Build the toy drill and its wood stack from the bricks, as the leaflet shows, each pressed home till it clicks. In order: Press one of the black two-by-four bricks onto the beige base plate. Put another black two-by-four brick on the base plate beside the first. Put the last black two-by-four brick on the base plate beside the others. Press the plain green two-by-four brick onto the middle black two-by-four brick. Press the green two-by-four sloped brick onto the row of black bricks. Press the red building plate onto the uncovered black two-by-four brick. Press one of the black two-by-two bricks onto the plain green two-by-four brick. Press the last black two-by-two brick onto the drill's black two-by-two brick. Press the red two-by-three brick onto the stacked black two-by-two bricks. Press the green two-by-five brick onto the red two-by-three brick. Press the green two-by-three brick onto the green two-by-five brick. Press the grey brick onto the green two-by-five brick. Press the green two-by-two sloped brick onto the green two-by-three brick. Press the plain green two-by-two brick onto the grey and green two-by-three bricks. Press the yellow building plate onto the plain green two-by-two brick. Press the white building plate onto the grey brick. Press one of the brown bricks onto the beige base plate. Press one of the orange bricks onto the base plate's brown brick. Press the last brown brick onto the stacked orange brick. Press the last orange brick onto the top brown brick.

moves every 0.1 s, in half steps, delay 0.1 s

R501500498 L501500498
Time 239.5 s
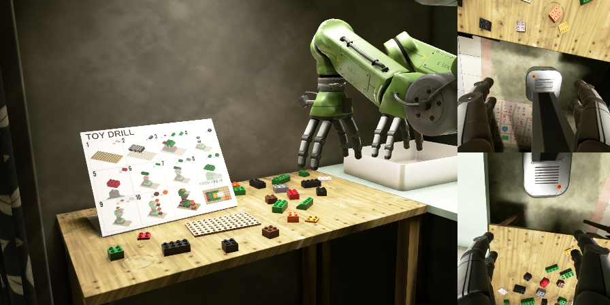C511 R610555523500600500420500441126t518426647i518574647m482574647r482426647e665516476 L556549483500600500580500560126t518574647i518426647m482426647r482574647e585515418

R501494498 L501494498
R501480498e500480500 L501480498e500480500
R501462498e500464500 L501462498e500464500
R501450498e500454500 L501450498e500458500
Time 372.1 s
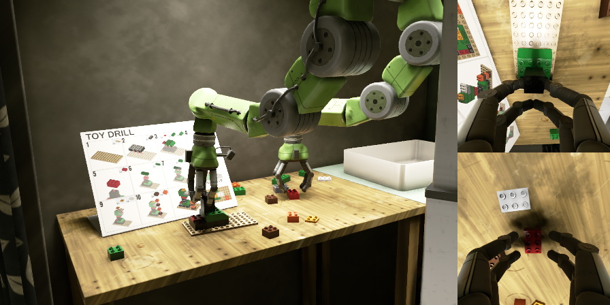C511 R550597584500600500600500505048t519468646i518532647m482531646r482468646e601522527 L478584524489599496536501407025t518520645i518480646m482494641r482505642e530521465

R499516498
R499510498 L503522495
R498504501 L503512495
L502502496
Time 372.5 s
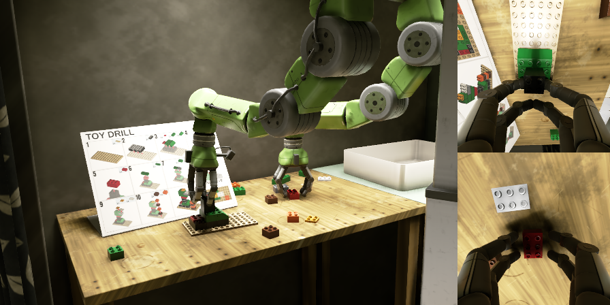C511 R550600584500600500600500505048t519468646i518532647m482531646r482468646e601523527 L478584524490599497536501407025t518520645i518480646m482494641r482505642e530521465

L502502496
L502502496
hold
hold
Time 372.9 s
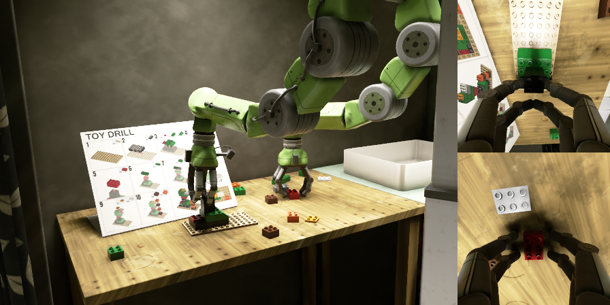C511 R550600584500600500600500505048t519468646i518532647m482531646r482468646e601523527 L478584524490599496536500407025t518520645i518480646m482494641r482505642e530521465

hold
hold
R499500498
R497500497
hold
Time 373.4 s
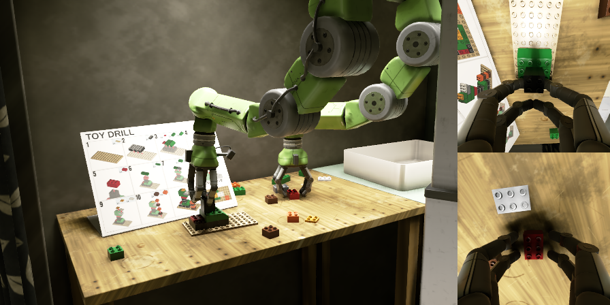C511 R550600584500600500600500505048t519468646i518532647m482531646r482468646e601523527 L478584524489599496536500407025t518520645i518480646m482494641r482505642e530521465

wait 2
Rt500505500i500494500m500495500r500505500 L502500499t500487496i500520493m500510495r500490495
Rt500511500i500488500m500490500r500511500 L502496499t500501500i500501500m500501500r500499500
Rt500512500i500488500m500489500r500512500 Li500499500m500499500r500501500
Rt500502500i500496499m500497500r500503500 Lt500501500i500499500m500499500r500501500
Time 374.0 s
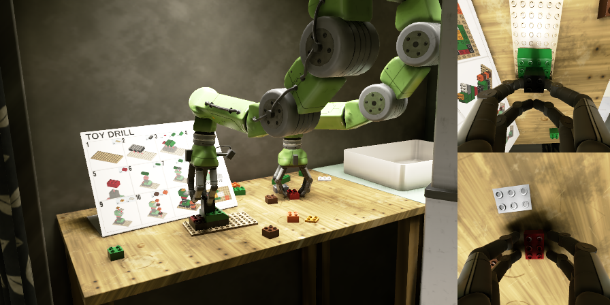C511 R549600584500600500600500505043t519471646i518529647m482529646r482470646e601523527 L478584524489599496536500407026t518521646i518479646m482494642r482505642e530521465

Rt500509497i500485495m500486496r500514496 Lt500501500i500499500m500498500r500501500
Rt500518492i500473488m500474489r500526489 Lt500502500i500498500m500498500r500502500
Rt500525489i500466484m500466484r500534484 Lt500509500i500491500m500485503r500515502
Lt500510500i500490499m500480503r500521503
